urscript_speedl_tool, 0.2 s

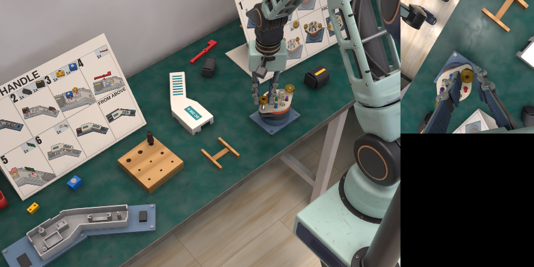R 137 990 969, 0 100 0, -100 0 1, 25. Base. Camera 1116, -3 76 65, 100 4 0

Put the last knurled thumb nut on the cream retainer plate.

speedl(in_tool([-0.001, 0.002, 0.021, 0.00, 0.00, 0.00]), a=5)
rq_move(218)
set_base([0.000, 0.000, 0.00])
